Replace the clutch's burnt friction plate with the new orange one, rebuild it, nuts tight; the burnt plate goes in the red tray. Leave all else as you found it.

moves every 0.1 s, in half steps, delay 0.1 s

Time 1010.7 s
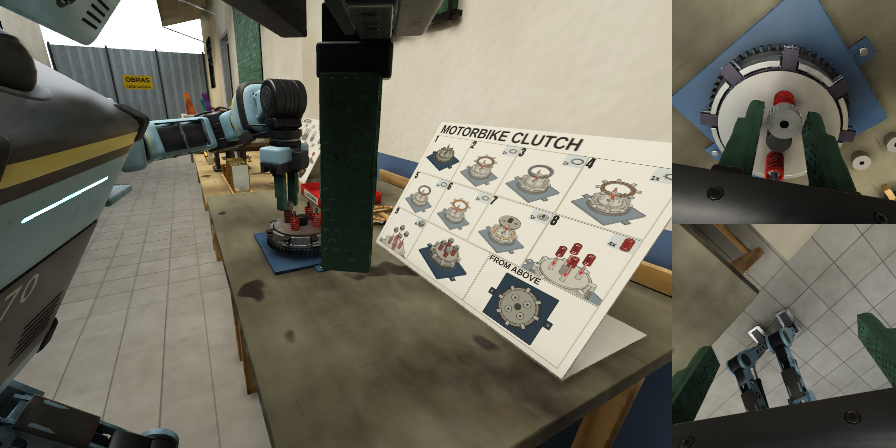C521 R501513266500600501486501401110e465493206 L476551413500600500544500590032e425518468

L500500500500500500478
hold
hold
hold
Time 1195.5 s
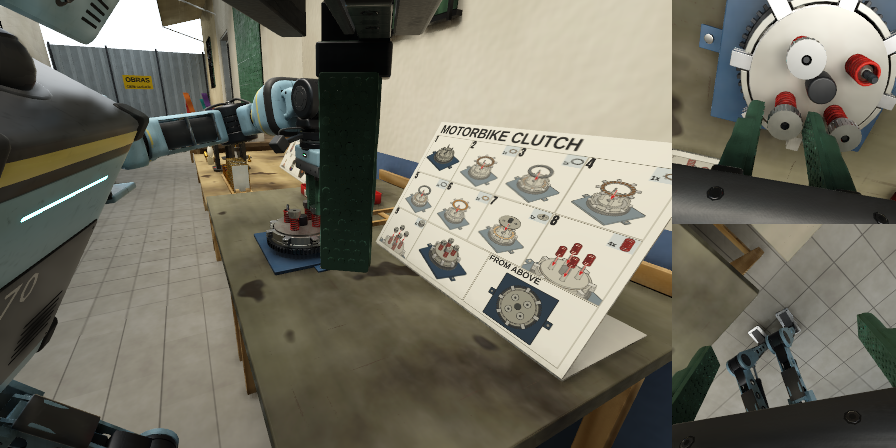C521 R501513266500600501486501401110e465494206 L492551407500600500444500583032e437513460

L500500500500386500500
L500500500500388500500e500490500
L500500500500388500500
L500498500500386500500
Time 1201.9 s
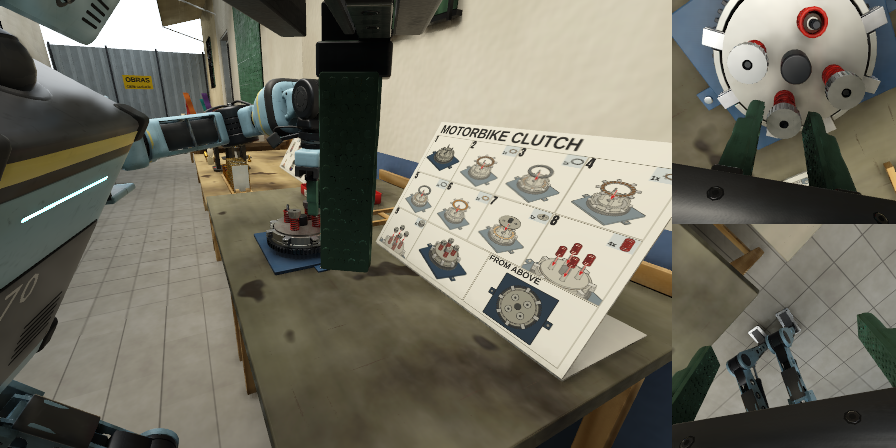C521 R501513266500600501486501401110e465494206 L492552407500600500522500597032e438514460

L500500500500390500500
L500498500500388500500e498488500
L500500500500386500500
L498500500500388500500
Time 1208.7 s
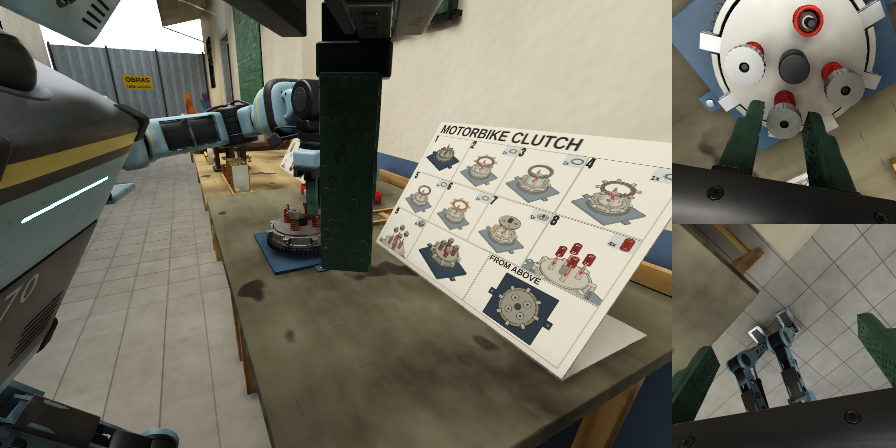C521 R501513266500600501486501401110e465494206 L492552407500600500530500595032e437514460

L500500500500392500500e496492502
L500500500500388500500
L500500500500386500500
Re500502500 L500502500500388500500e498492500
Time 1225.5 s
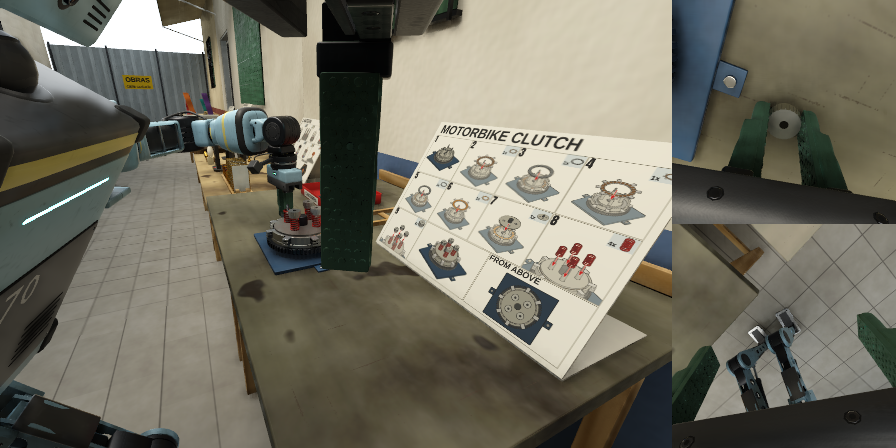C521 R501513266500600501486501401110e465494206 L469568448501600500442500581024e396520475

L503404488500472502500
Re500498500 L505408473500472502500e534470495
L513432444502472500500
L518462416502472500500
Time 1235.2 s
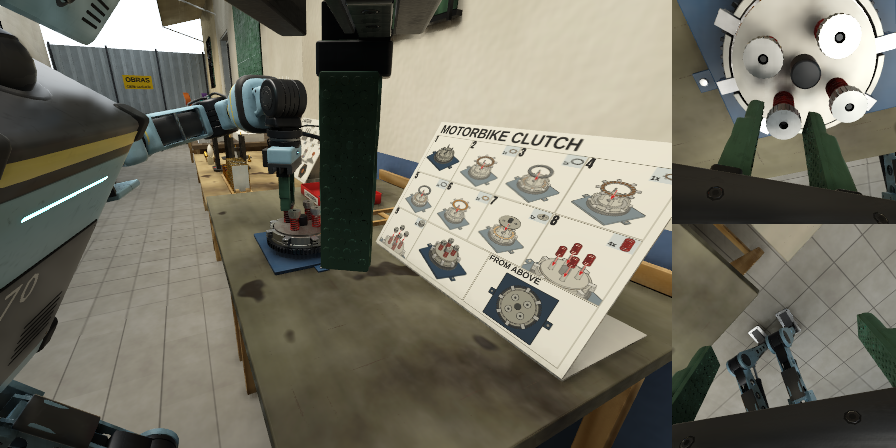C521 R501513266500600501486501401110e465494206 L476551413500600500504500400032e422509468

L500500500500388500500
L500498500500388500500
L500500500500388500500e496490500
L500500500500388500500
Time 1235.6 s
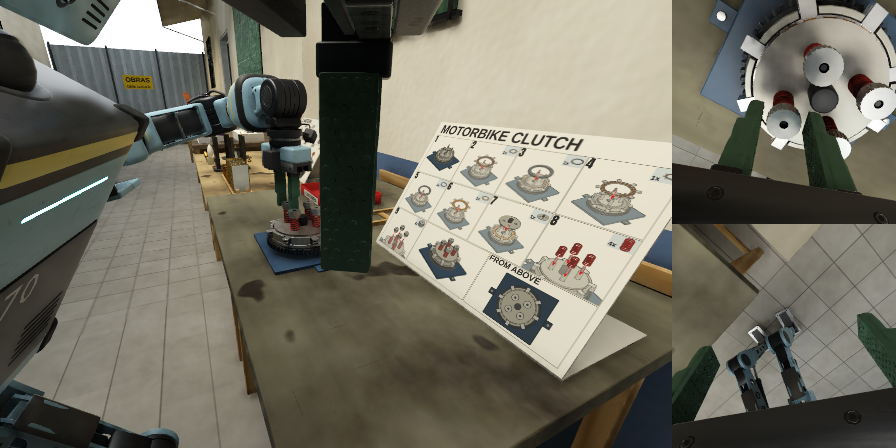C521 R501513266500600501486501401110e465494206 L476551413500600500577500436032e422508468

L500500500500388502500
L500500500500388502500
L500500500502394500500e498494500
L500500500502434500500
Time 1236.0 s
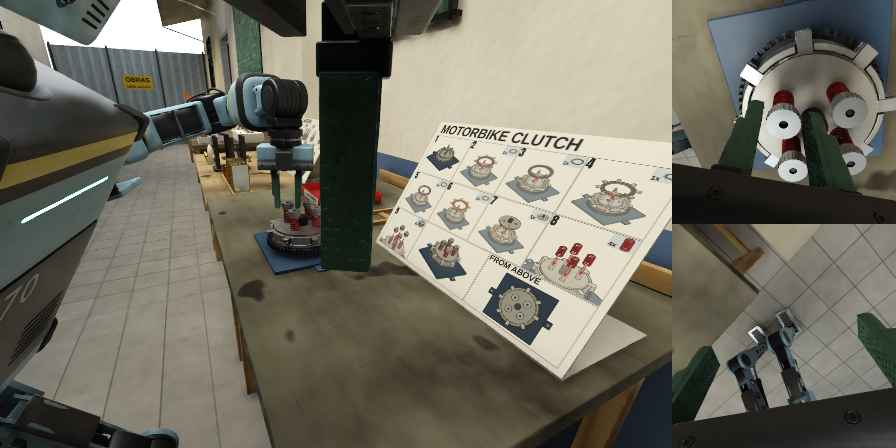C521 R501513266500600501486501401110e465494206 L476551413500600500599500514032e422506468

L500500500500476500500
hold
L500500500500500500478
hold
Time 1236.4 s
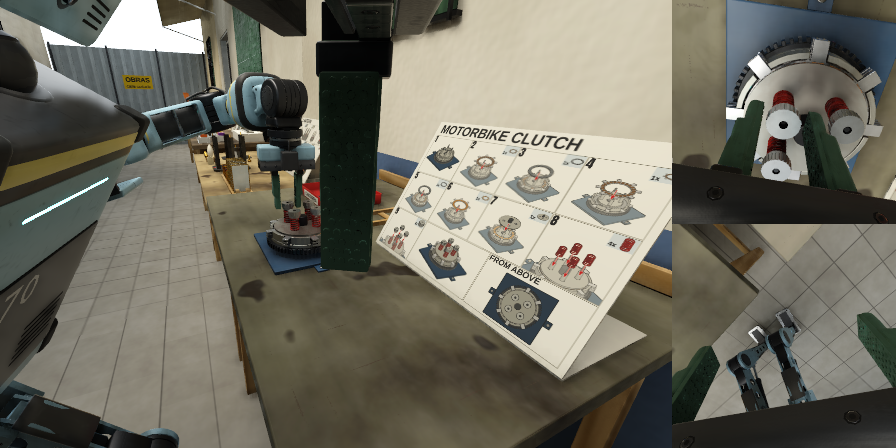C521 R501513266500600501486501401110e465494206 L476551413500600500594500533032e421506468

hold
hold
L500500500500508500500
L500500500500548500500
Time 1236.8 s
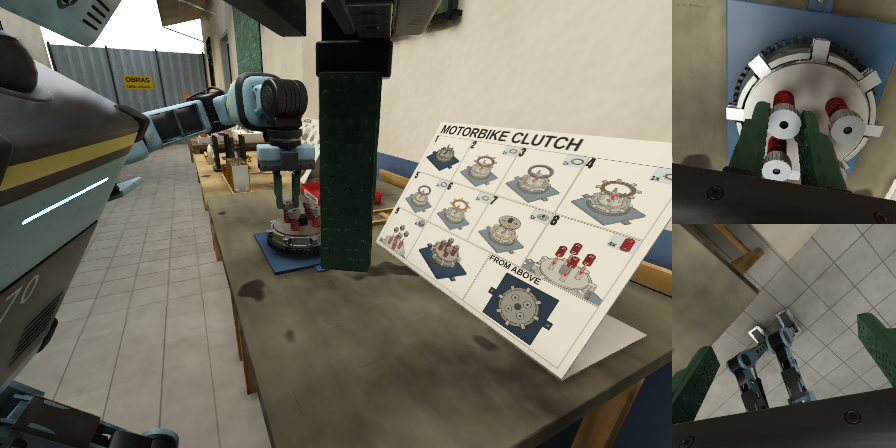C521 R501513266500600501486501401110e465494206 L476551413500600500595500533023e421506468

L500500500500588500500e502504500
L500500500498608500500
L500500500498612500500e498504502
L500500500498612500500
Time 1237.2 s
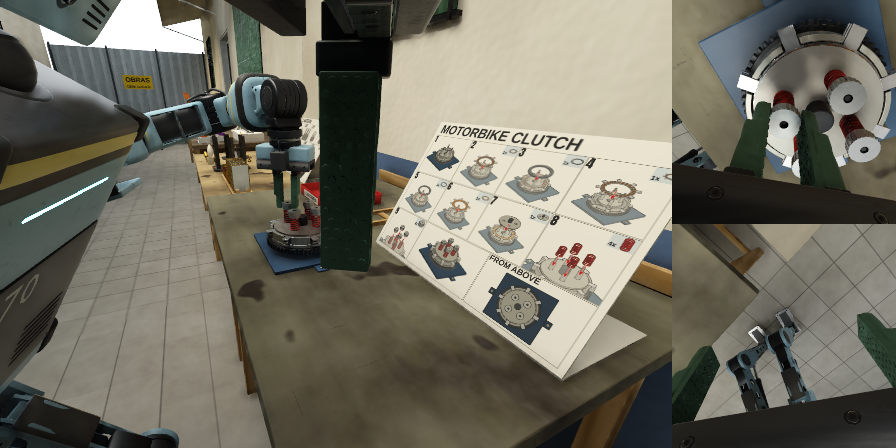C521 R501513266500600501486501401110e465494206 L476551413500600500595500469022e422507468

L500500500498612500500
L500500500498614500500e502508500
L500500500498614500500
L500500500500612500500e502504500
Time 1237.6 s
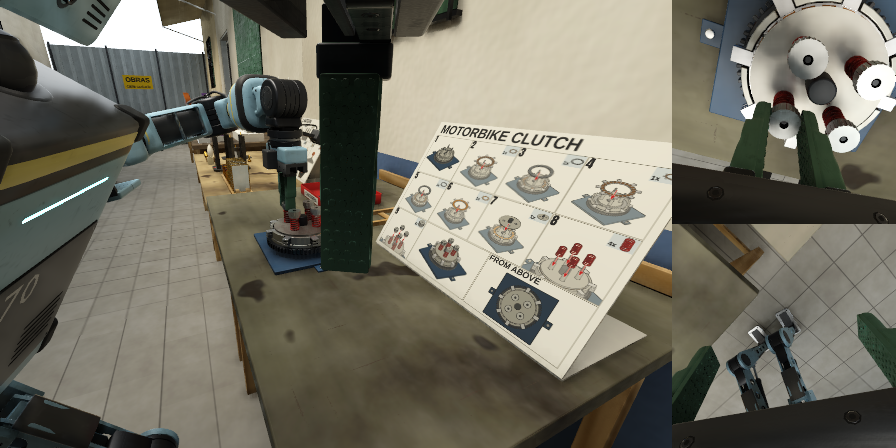C521 R501513266500600501486501401110e465494206 L476551413500600500541500409022e422508468

L500500500500612500500
L500500500498614500500
L500500500498612500500e500504500
L500500500498612500500
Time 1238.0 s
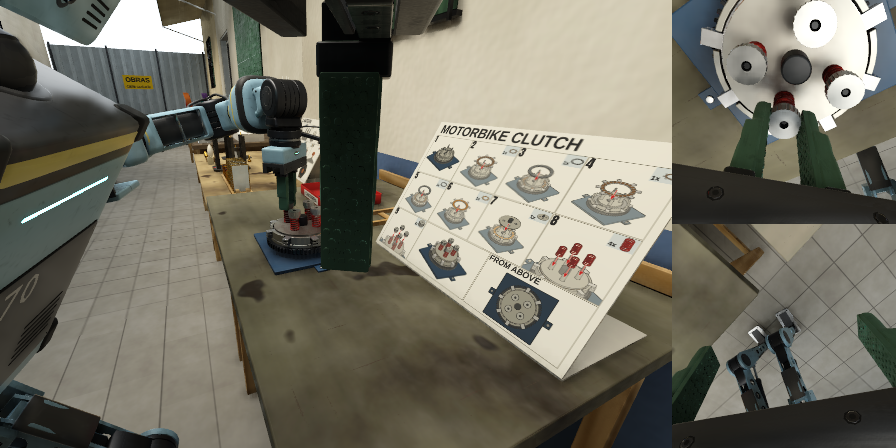C521 R501513266500600501486501401110e465494206 L476551413500600500459500409022e422510468

L500500500498612500500
L500500500498614500500e502508500
L500500500498614500500
L500500500498612500500e502504500
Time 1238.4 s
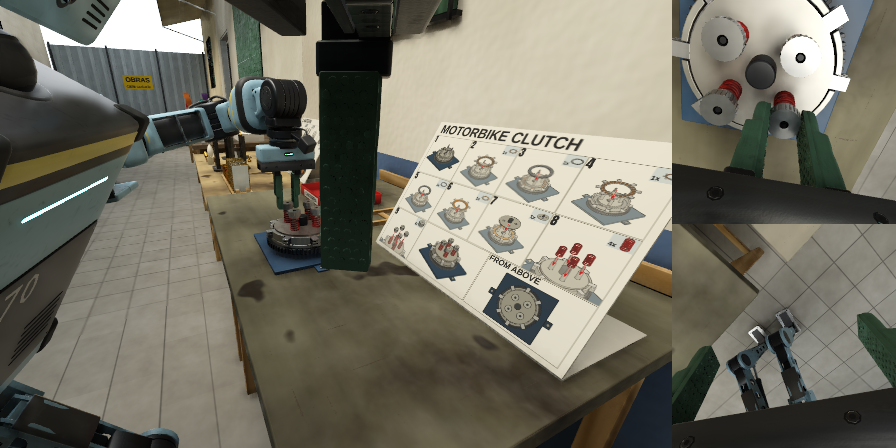C521 R501513266501600501486501401110e465494206 L476551413500600501405500469022e423511468

L500500500498612500500
L500500500498614500500
L500500500498612500500e504502498
L500500500500612500500
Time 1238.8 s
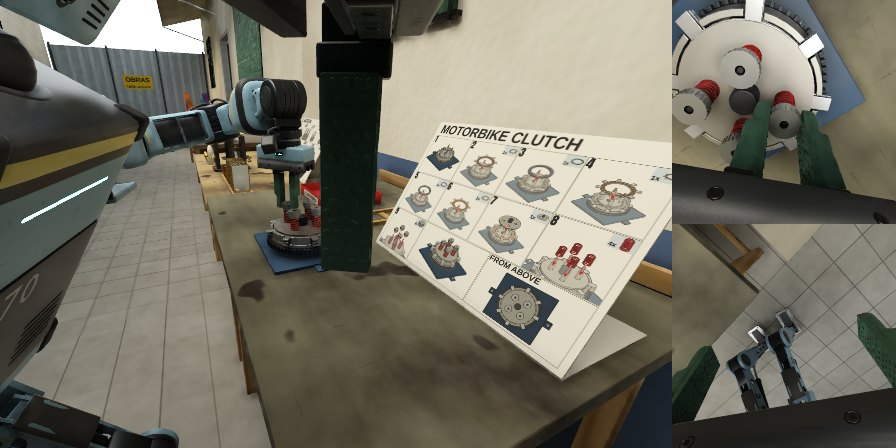C521 R501513266500600501486501401110e465494206 L476551413500600500413500550022e423513468

L500500500500612500500
L500500500500612500500e504504498
L500500500500614500500
L500500500498614500500
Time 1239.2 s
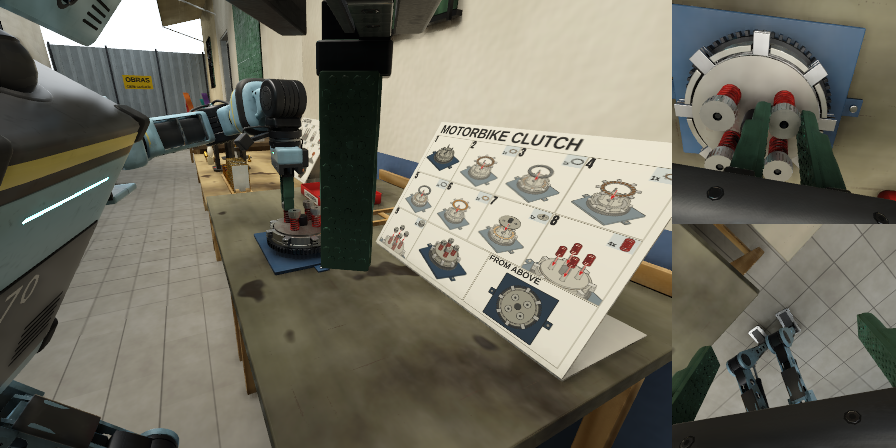C521 R501513266501600501486501401110e465494206 L476551413500600500479500598022e423514468

L500500500498604502500e502506500
L500500500500566500500
L500500500500524500500
hold
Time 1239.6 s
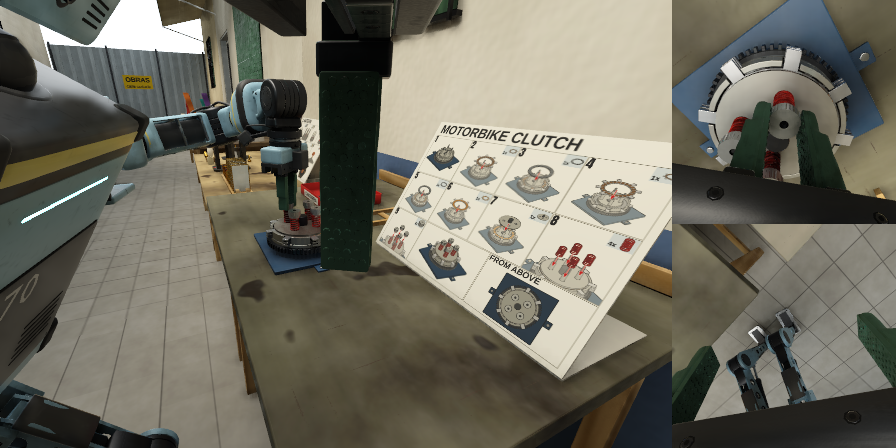C521 R501513266500600501486501401110e465494206 L476551413500600500538500592022e424515468

hold
L500500500500500500510
hold
hold
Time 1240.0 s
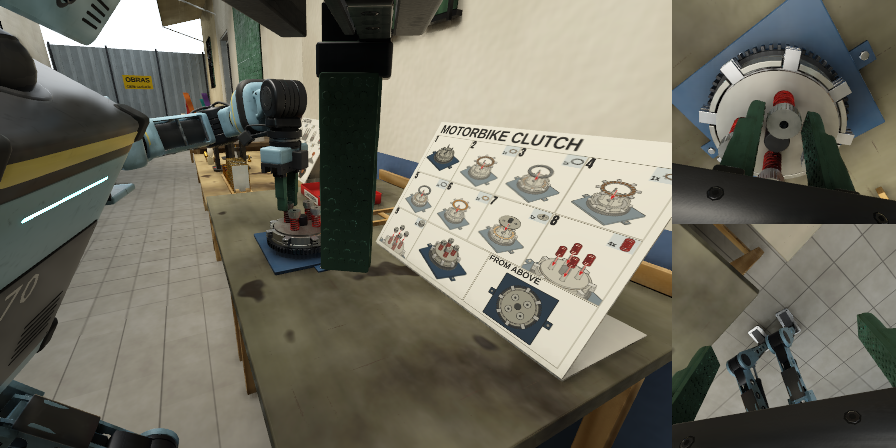C521 R501513266500600501486501401110e465494206 L476551413500600500539500592032e424515468

hold
L500500500500476500500
L500500500500430500500
L500500500500398500500e498490500
L500500500500388500500
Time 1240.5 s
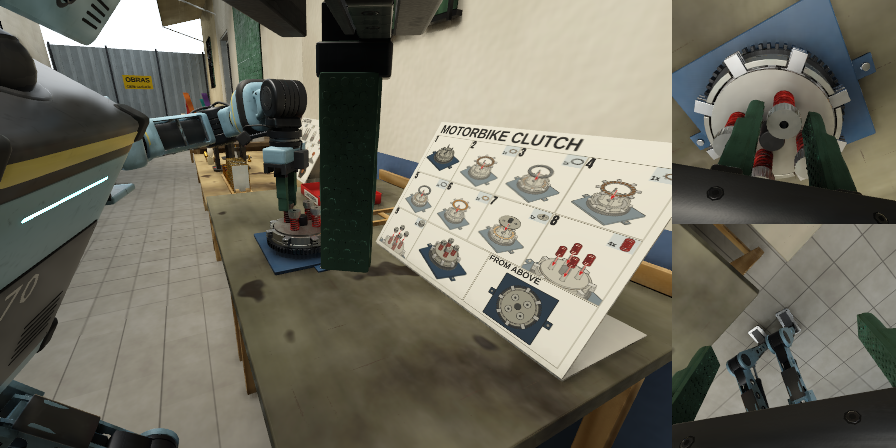C521 R501513266500600501486501401110e465494206 L476551413500600500516500599032e424515468

L500498500500388500500
L500500500500388500500
L500500500502388500500e500488500
L500500500502388502500
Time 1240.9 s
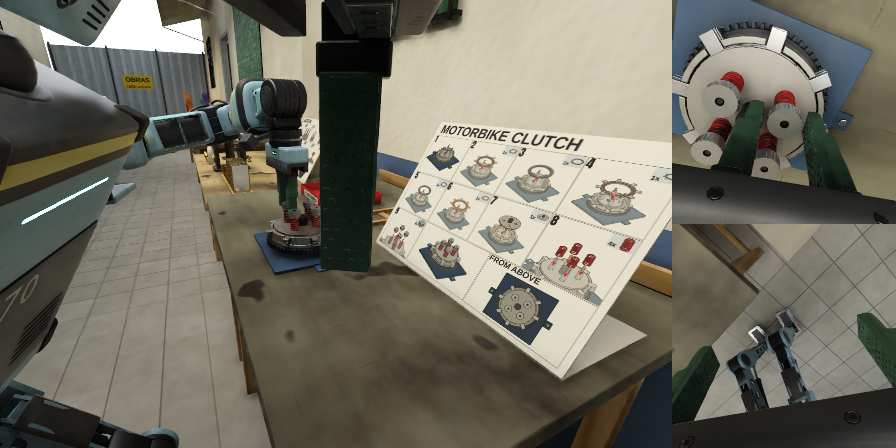C521 R501513266500600501486501401110e465494206 L476551413500600500438500578032e423514468

L500500500500386500500
L500500500500388500500
L500500500500388500500e500492500
L500500500500388500500
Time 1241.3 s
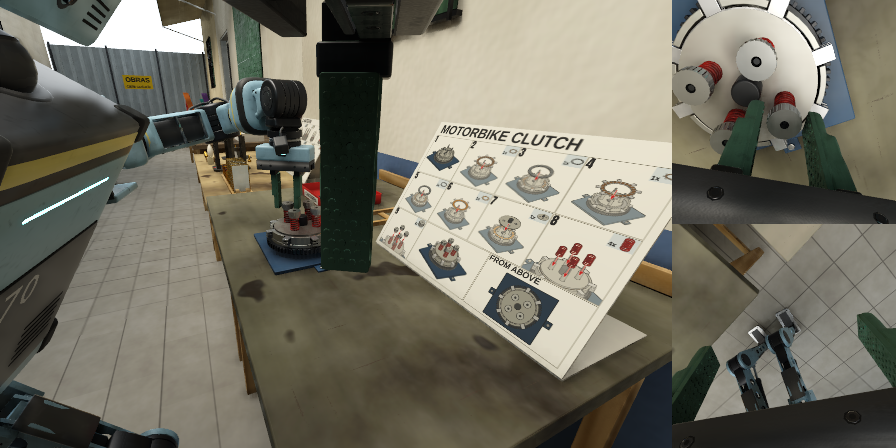C521 R501513266500600501486501401110e465494206 L476551413500600500400500507032e423512468

L500500500502388500500
L498502500502386502500e498492498
L500500500500388500500
L500498500500388500500
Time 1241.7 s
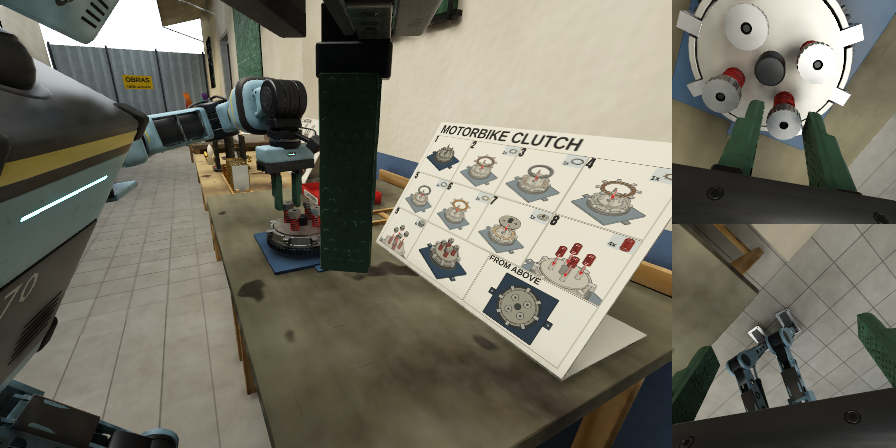C521 R501513266500600501486501401110e465494206 L476552413500600501428500430032e423511468

L500498500500388500500e496490500
L500500500500388500500
L500500500500386500500
L500500500500386500500
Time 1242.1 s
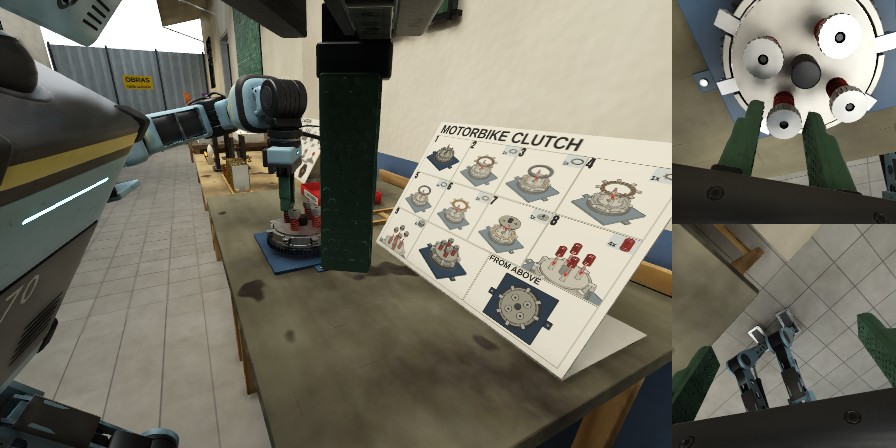C521 R501513266500600501486501401110e465494206 L476551413500600500503500400032e422509468

L500500500502388500500e498492500
L500500500502388500500
L500500500500388500500e496490500
L500500500500388500500
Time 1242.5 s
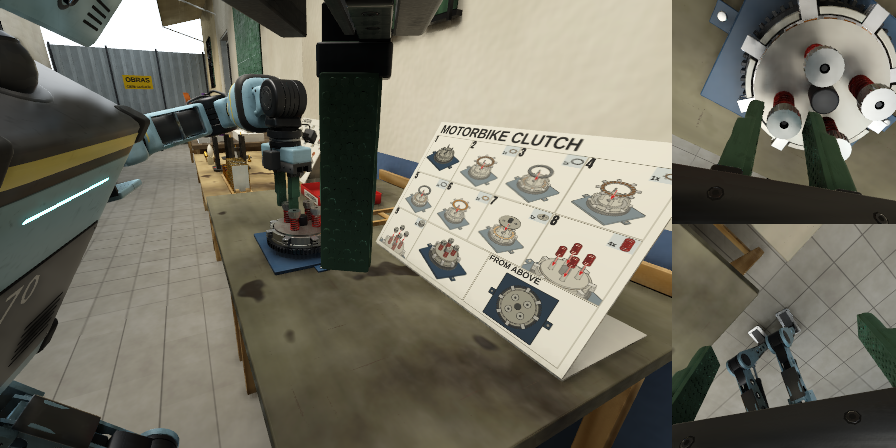C521 R501513266500600501486501401110e465494206 L476551413500600501577500436032e422508468

L500500500500386500500
L500500500500388500500e498488498
L500500500500412500500
L500500500500456500500
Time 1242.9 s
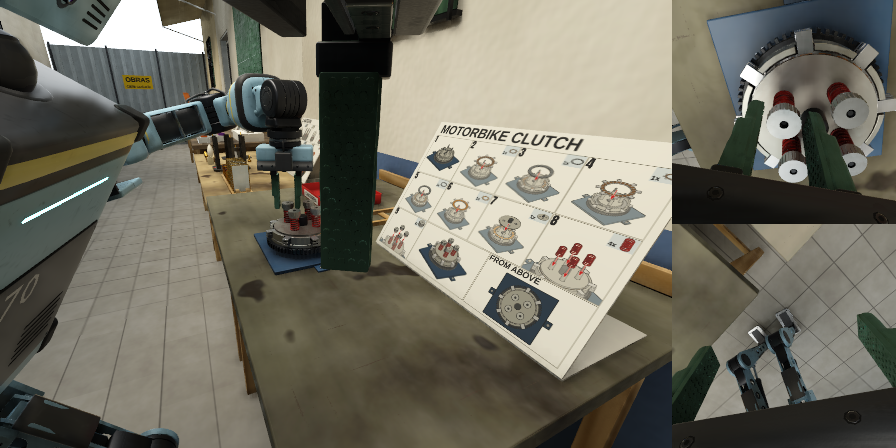C521 R501513266500600501486501401110e465494206 L476551413500600500599500514032e421506468

hold
hold
L500500500500500500478
hold
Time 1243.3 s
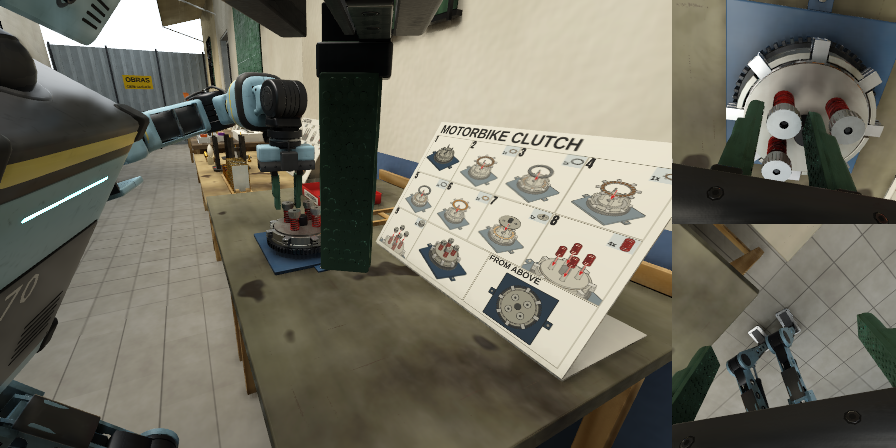C521 R501513266500600501486501401110e465494206 L476551413500600500594500533032e421505468

hold
hold
L500500500500526500500
L500500500500570500500
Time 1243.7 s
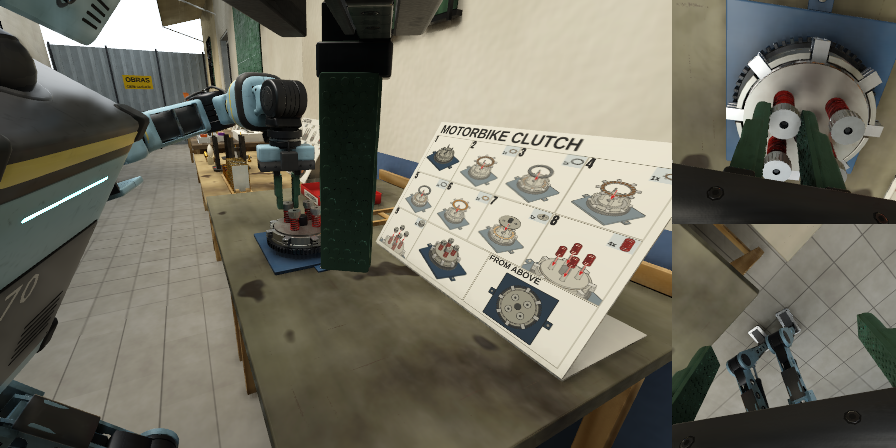C521 R501513266500600501486501401110e465494206 L476551413500600500594500533022e421505468

L500500500500602500500
L500500500500612500500e502504500
L500500500498612500500
L500500500498612500500
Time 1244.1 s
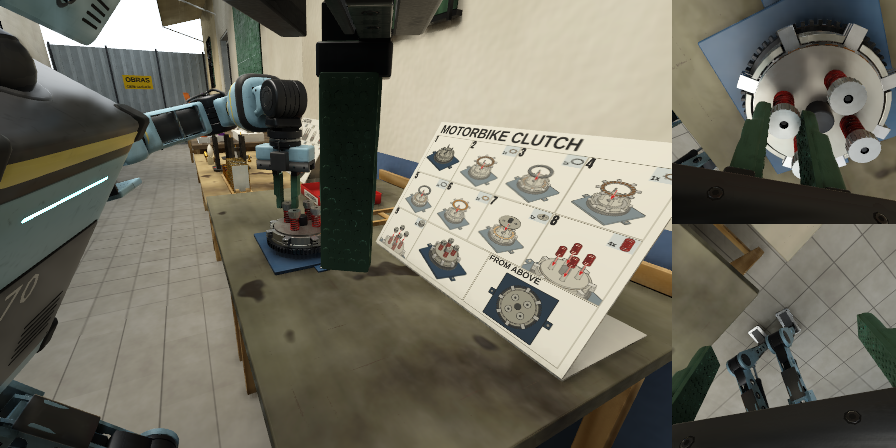C521 R501513266500600501486501401110e465494206 L476551413500600500595500469022e422507468

L500500500498612500500
L500500500498614500500e500502500
L500500500498614500500
L500500500498612500500
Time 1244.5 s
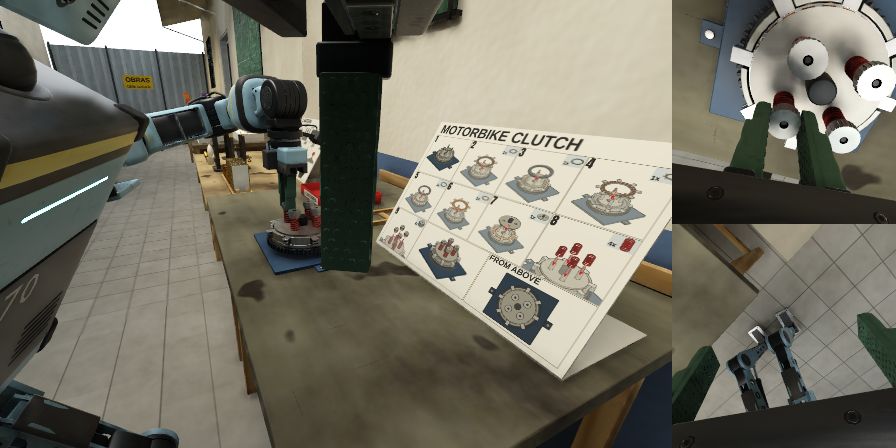C521 R501513266500600501486501401110e465494206 L476552413500600500540500409022e422508468

L500500500498612500500
L500500500498612500500e500502500
L500500500498612500500
L500500500498612500500
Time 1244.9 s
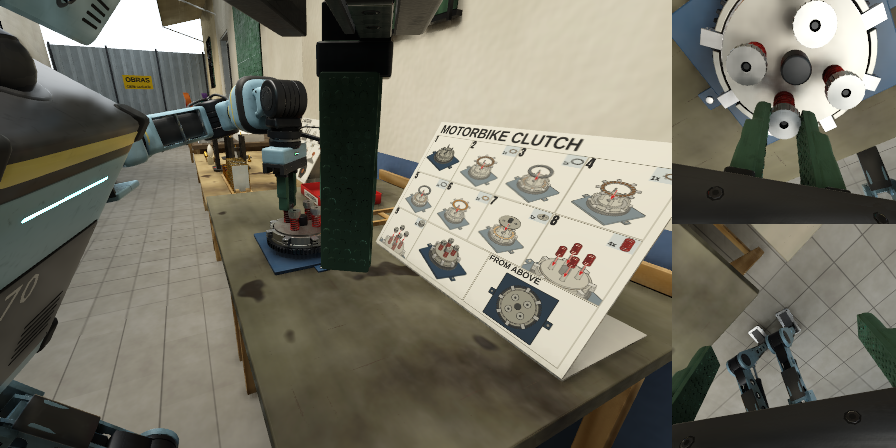C521 R501513266500600501486501401110e465494206 L476552413500600501459500409022e422510468

L500500500498612500500
L500500500498612500500e502506500
L500500500498612500500
L500500500498614500500
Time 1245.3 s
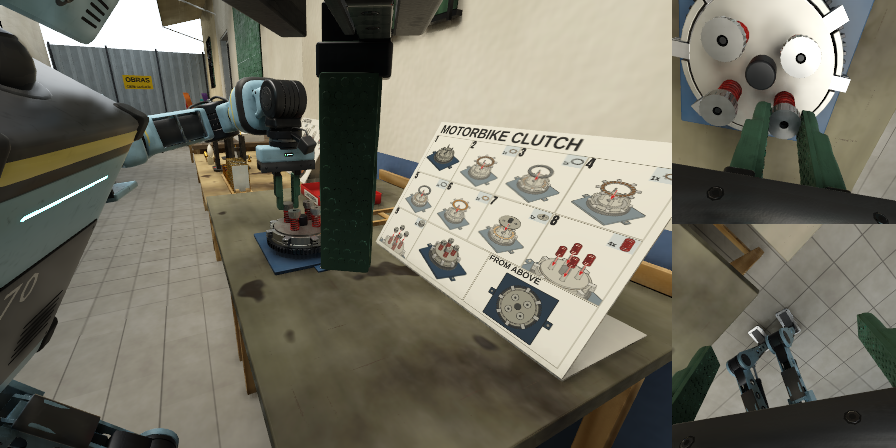C521 R501513266500600501486501401110e465493206 L476552413500600500405500469022e423511468

L500500500498614500500e502502500
L500500500498612500500
L500500500500612500500
L500500500500612500500e502506500
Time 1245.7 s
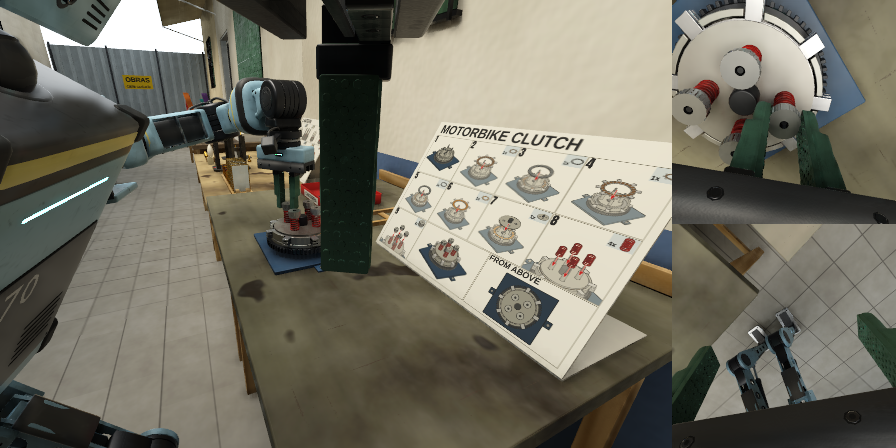C521 R501513266500600501486501401110e465494206 L476552413500600500413500550022e423513468

L500500500500612500500
L500500500500614500500
L500500500498614500500e500504500
L500500500498612502500
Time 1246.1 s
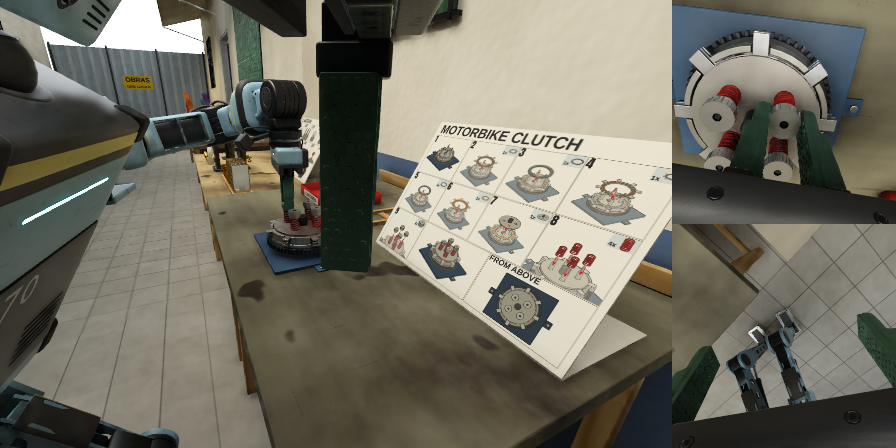C521 R501513266500600501486501401110e465494206 L476552413500600500479500598022e423514468

L500500500500588500500
L500500500500544500500
hold
hold
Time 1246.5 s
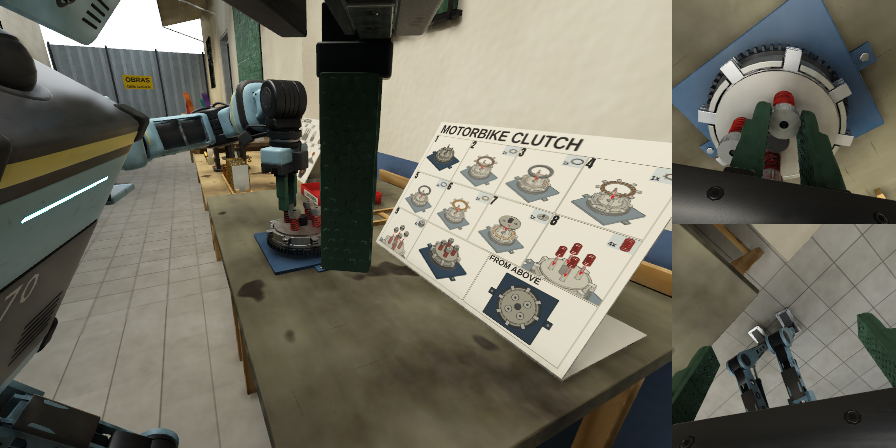C521 R501513266500600501486501401110e465494206 L476552413500600500539500592022e424515468

L500500500500500500510
hold
hold
hold
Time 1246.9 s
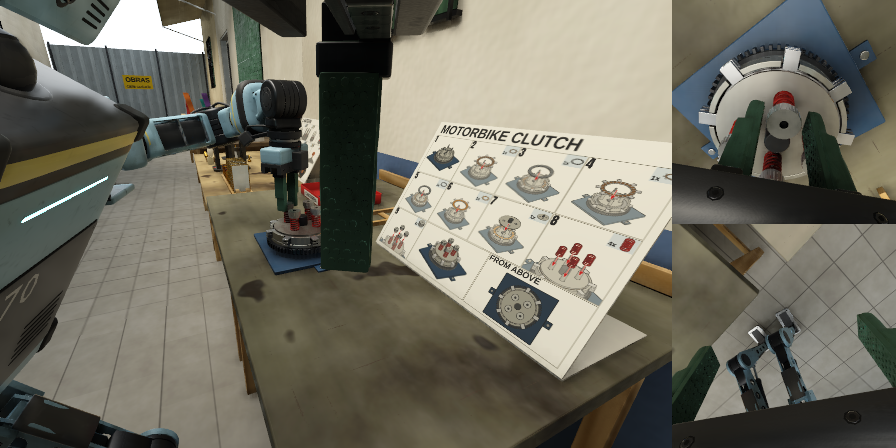C521 R501513266500600501486501401110e465494206 L476552413500600500539500592032e424515468

L500500500500492500500
L500500500500452500500e498490500
L500500500500410500500
L500500500500392500500
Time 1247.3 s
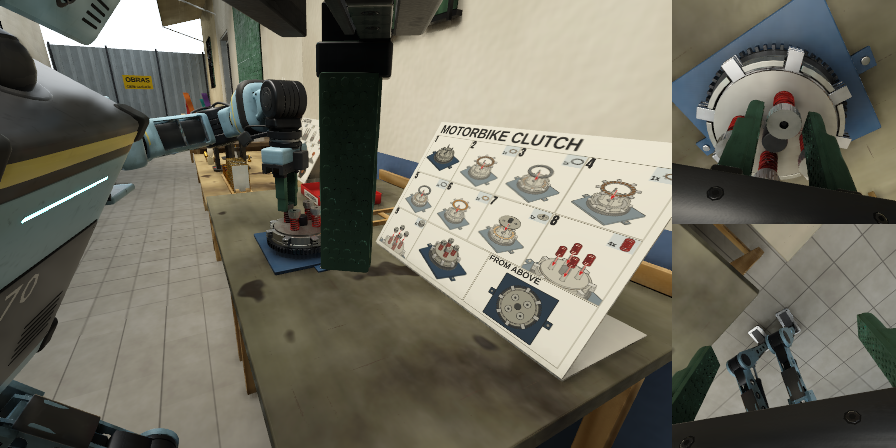C521 R501513266500600501486501401110e465494206 L476552413500600500525500597032e424514468

L500500500500390500500
L500500500500388500500e498492500
L500500500502386500500
L500500500502388500500
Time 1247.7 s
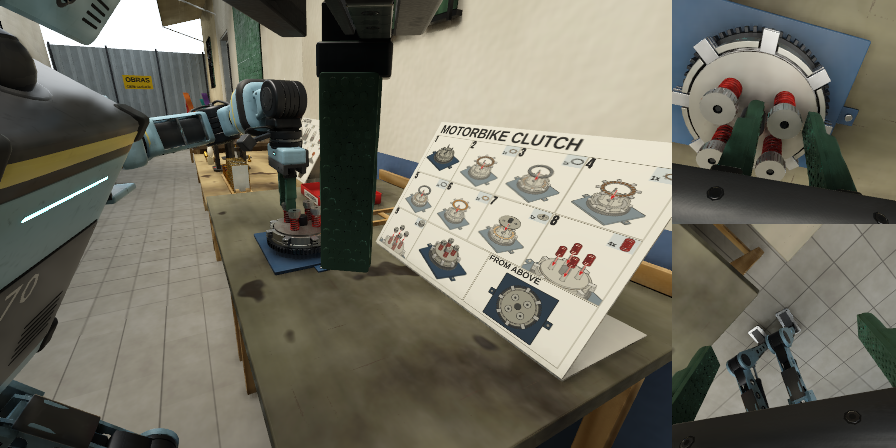C521 R501513266500600501486501401110e465494206 L476552413500600500447500585032e423513468

L500500500500388500500e500490500
L500500500500388500500
L500498500500388500500
L500500500500386500500
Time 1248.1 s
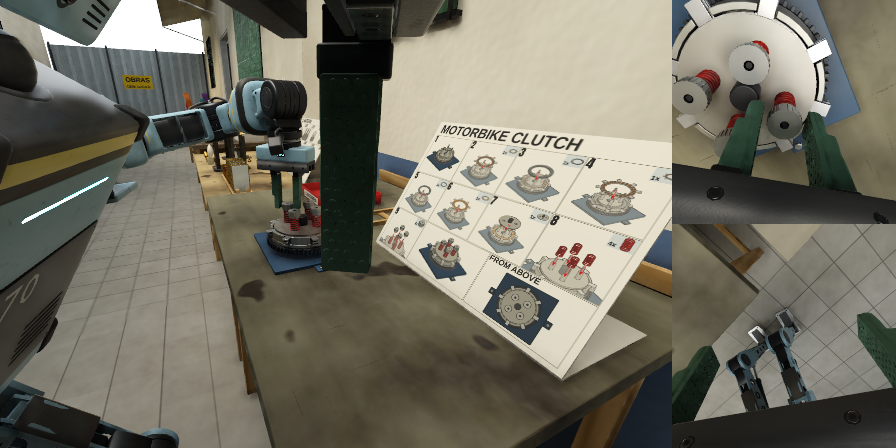C521 R501513266500600501486501401110e465494206 L476552413500600500402500517032e423512468

Re500500500 L500500500500386500500e498490500
L500500500500386502500
L500500500500388502500
L500500500502388500500e498492500
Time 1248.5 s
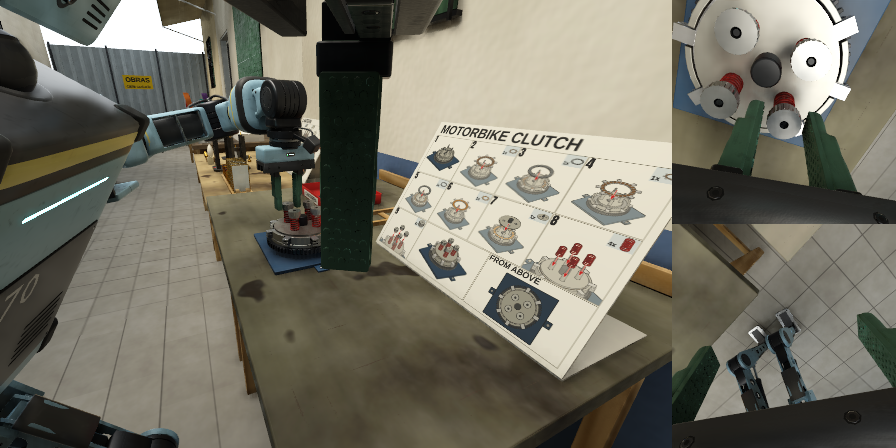C521 R501513266500600501486501401110e465494206 L476552413500600500422500438032e422511468

L500500500502388500500
L500500500500388500500
L500500500500388500500e496490500
L500500500500388500500
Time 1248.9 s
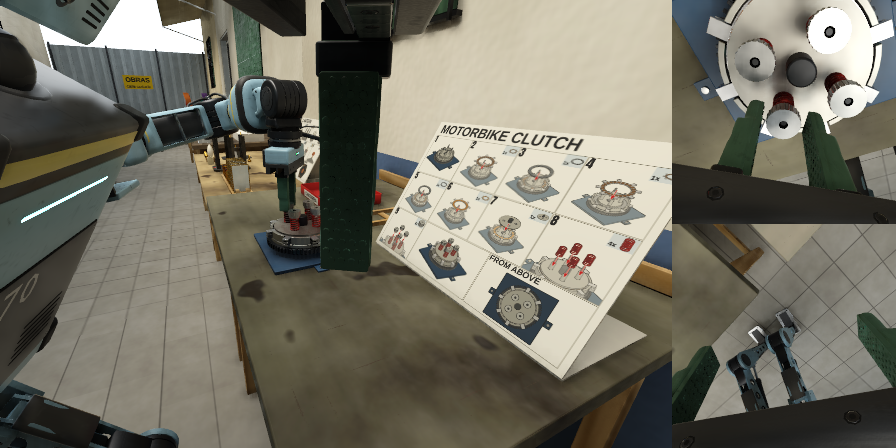C521 R501513266500600501486501401110e465494206 L476552413500600500493500400032e422510468

L500500500500388500500
L500500500500388500500
L500500500502386500500e498492500
L500500500502386500500
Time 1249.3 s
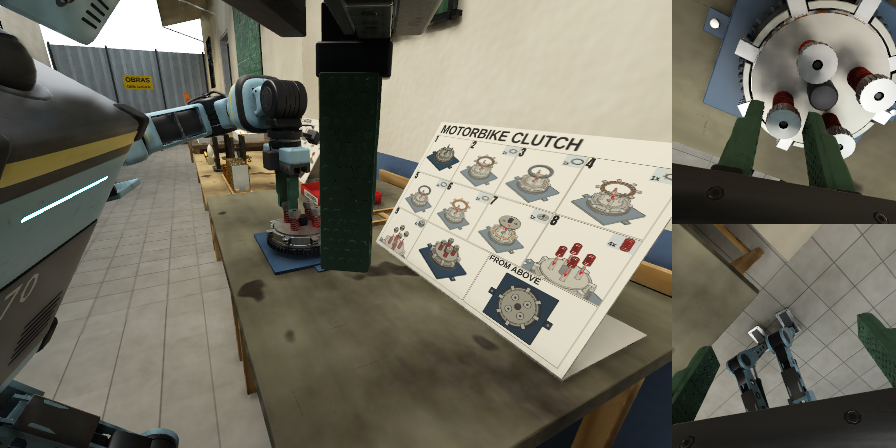C521 R501513266500600501486501401110e465494206 L476552413500600500570500428032e422508468

L500500500500388500500
L500500500500388500500e496490500
L500500500500396500500
L500498500500434500500
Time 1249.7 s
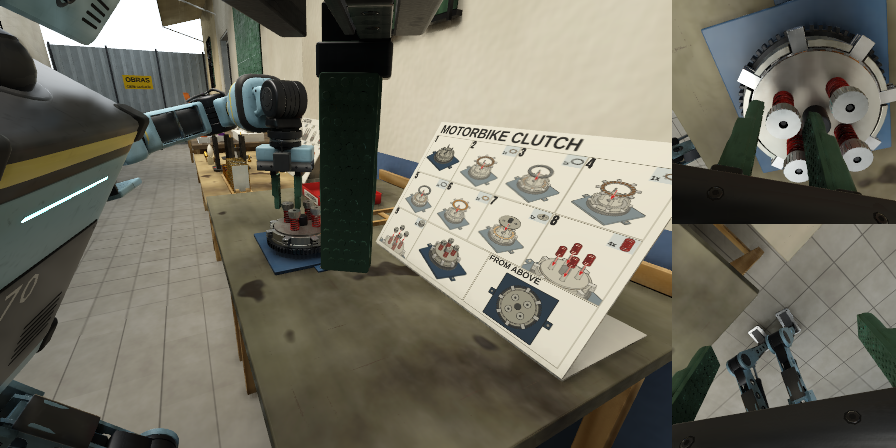C521 R501513266500600501486501401110e465494206 L476552413500600500600500504032e421506468

L500500500
L500500500500496500500
L500500500500500500478
hold
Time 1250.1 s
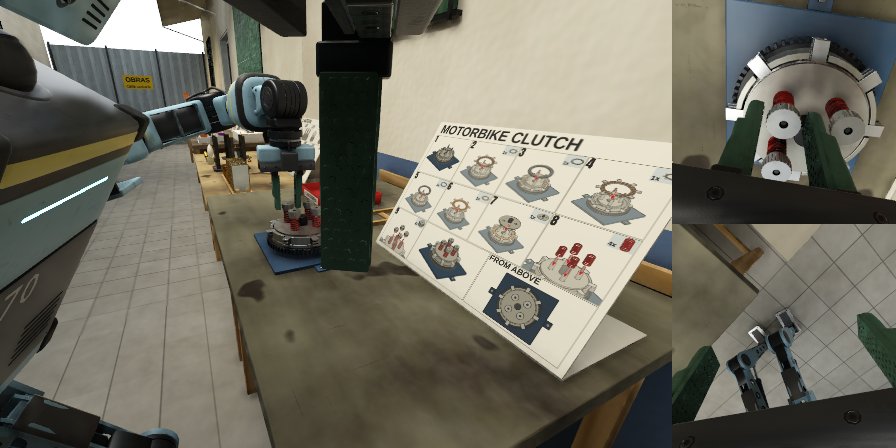C521 R501513266500600501486501401110e465494206 L476552413500600500594500533032e421506468

hold
hold
L500500500500508500500
L500500500500546500500
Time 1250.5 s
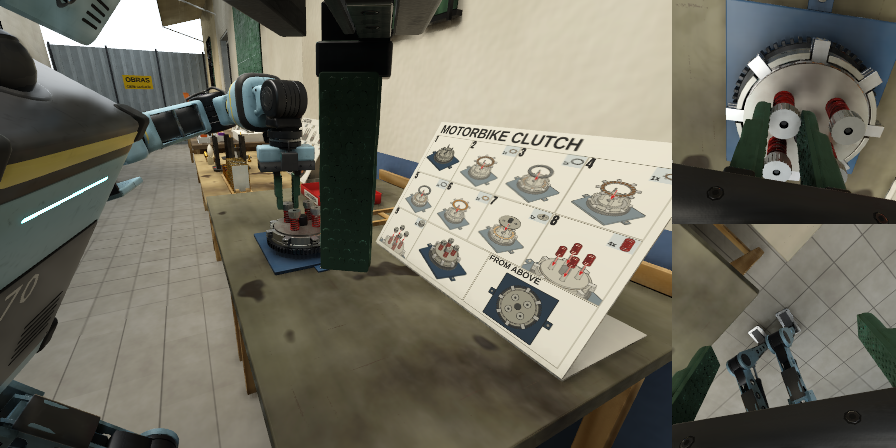C521 R501513266500600501486501401110e465494206 L476552413500600500594500533022e421506468

L500500500500588500500
L500500500500610500500e500506502
L500500500498614500500
L500500500498612500500e500502500
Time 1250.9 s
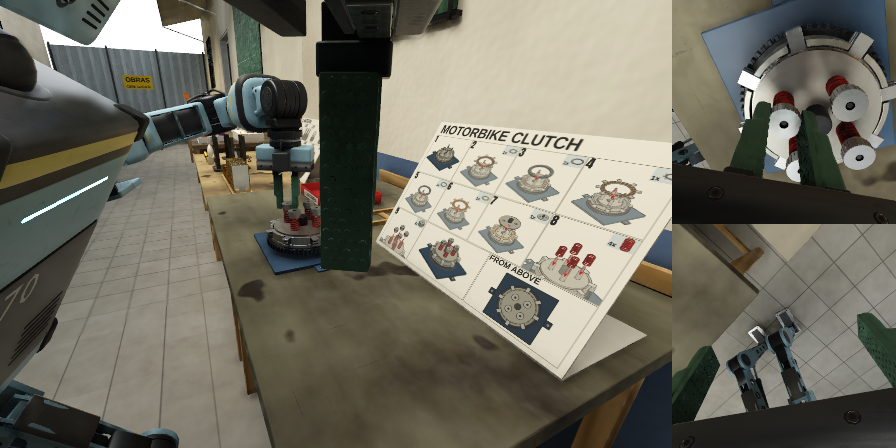C521 R501513266500600501486501401110e465494206 L476552413500600500598500479022e422507468

L500500500498612500500
L500500500498612500500
L500500500498612500500e498506502
L500500500498614500500
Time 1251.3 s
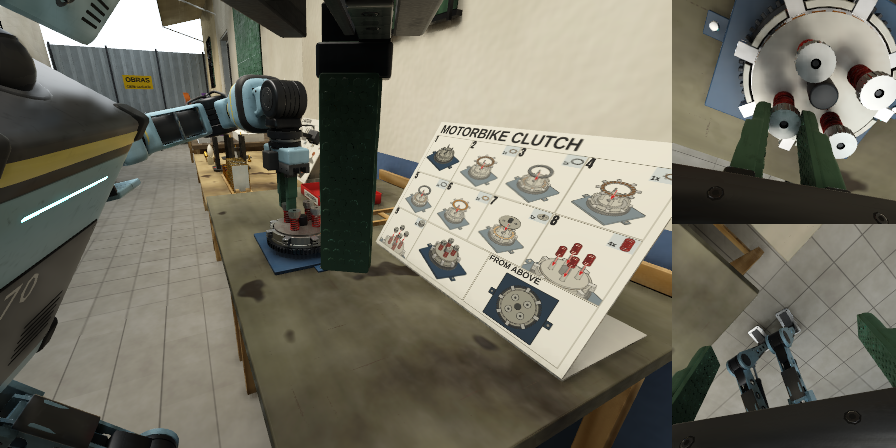C521 R501513266500600501486501401110e465494206 L476552413500600500551500414022e422509468

L500500500498614500500
L500500500498612500500e502508500
L500500500498612500500
L500500500498612500500e500504500
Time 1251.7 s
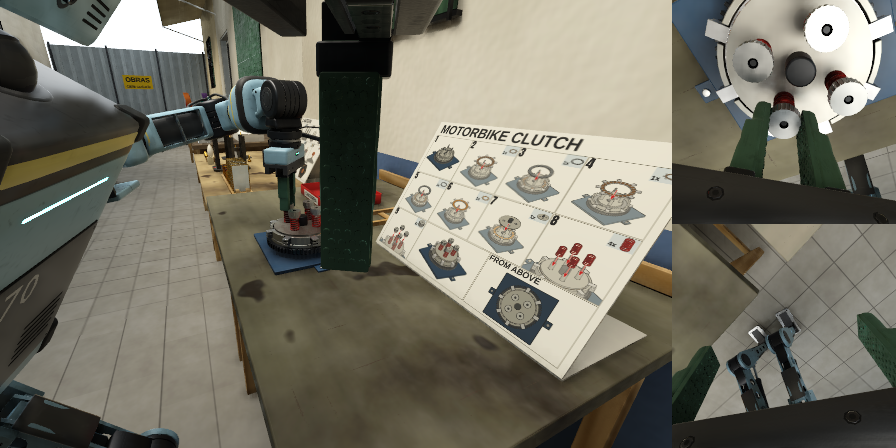C521 R501513266500600501486501401110e465494206 L476552413500600500469500405022e422510468

L500500500498614500500
L500500500498614500500
L500500500498612500500e500504500
L500500500498612500500
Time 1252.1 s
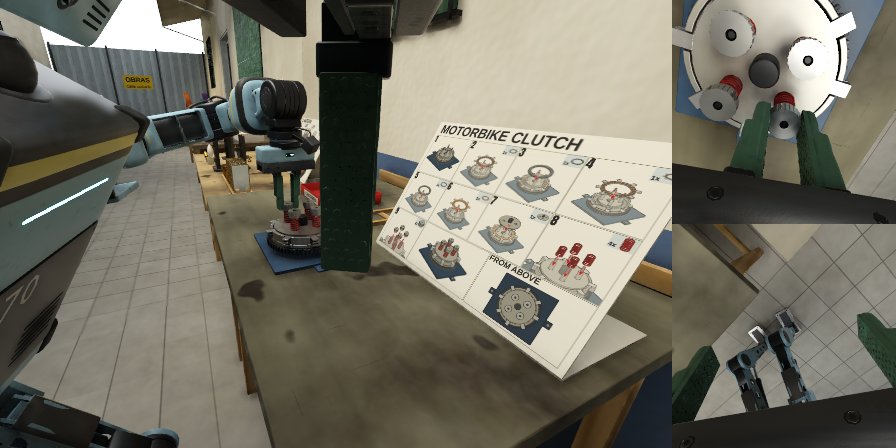C521 R501513266500600501486501401110e465494206 L476552413500600500409500460022e423512468

L500500500498612500500
L500500500498612500500e504504498
L500500500500612500500
L500500500500612500500
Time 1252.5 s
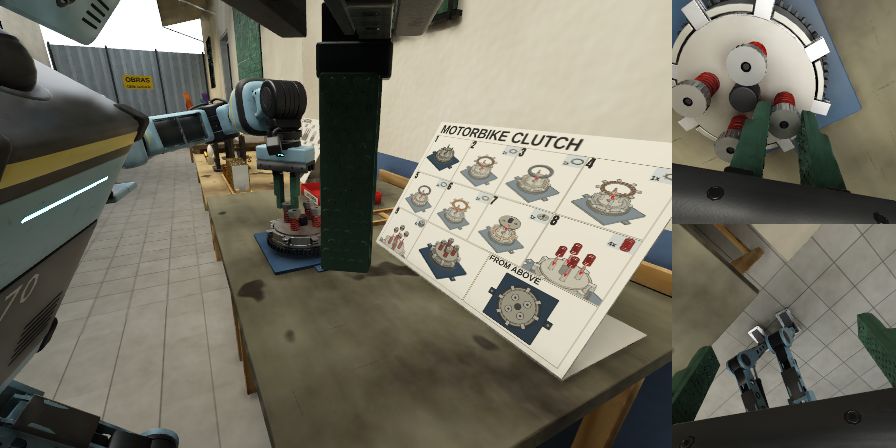C521 R501513266500600501486501401110e465494206 L476552413500600500409500540022e423512468

L500500500500614500500e502506500
L500500500498614500500
L500500500498612500500
L500500500500612500500e504502498
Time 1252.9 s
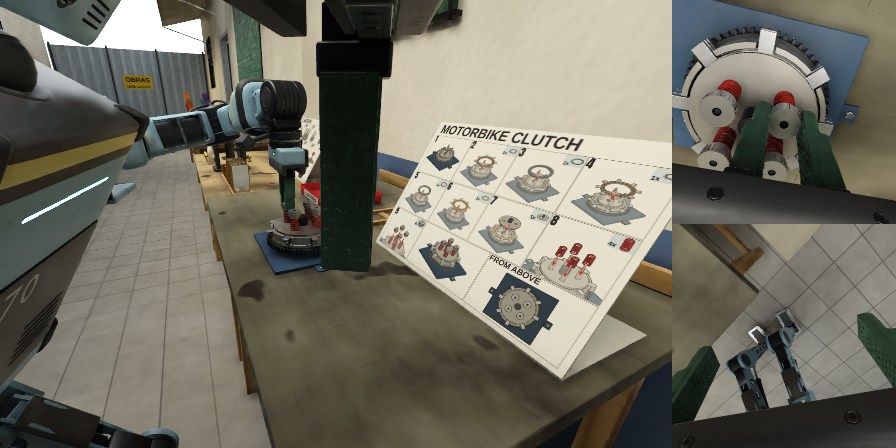C521 R501513266500600501486501401110e465494206 L476552413500600500469500595022e423514468

L500500500500606500500
L500500500500566500500
L500500500500524500500
hold
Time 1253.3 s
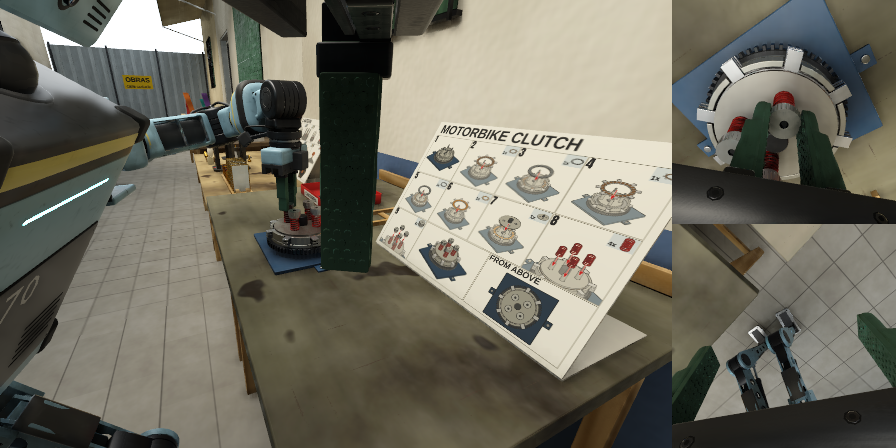C521 R501513266500600501486501401110e465494206 L476552413500600500537500593022e424515468

hold
L500500500500500500510
hold
hold
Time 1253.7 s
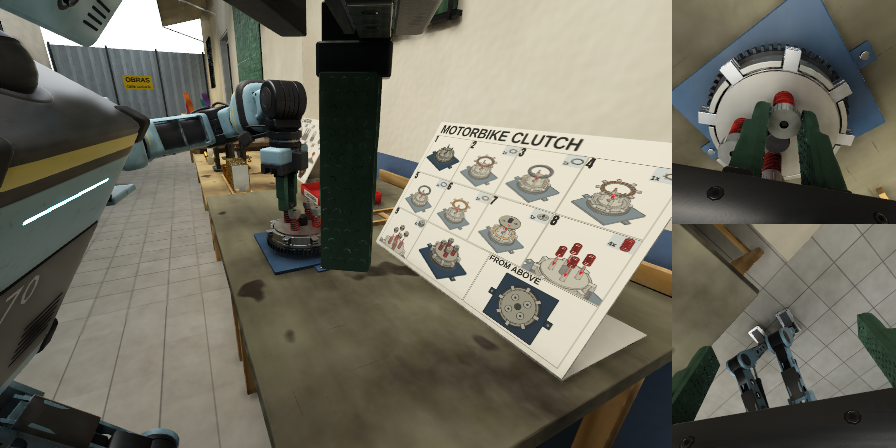C521 R501513266500600501486501401110e465494206 L476552413500600500539500592030e424515468

hold
L500500500500492500500
L500500500500454500500
L500500500500412500500e498492500
